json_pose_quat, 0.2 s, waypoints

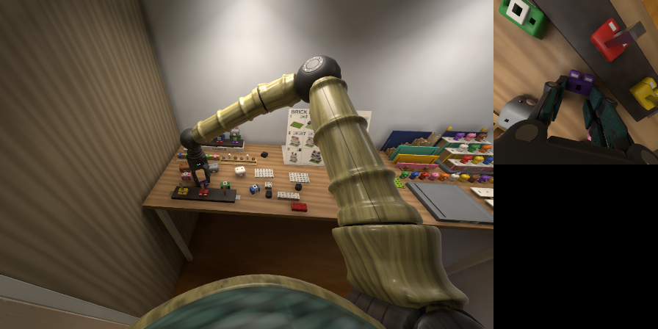R 735 28 785, 0 -1 -100, -18 98 -1, 38. Base. Head -16 41. Camera 132 -24 1376, 72 -21 -66, -28 -96 0
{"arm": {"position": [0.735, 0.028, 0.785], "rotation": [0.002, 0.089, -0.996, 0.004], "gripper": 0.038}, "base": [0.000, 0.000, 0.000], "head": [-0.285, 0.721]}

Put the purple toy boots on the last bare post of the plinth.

{"arm": {"position": [0.708, -0.004, 0.856], "rotation": [0.001, -0.010, -1.000, 0.004], "gripper": 0.027}, "base": [0.000, 0.000, 0.001], "head": [-0.283, 0.721]}
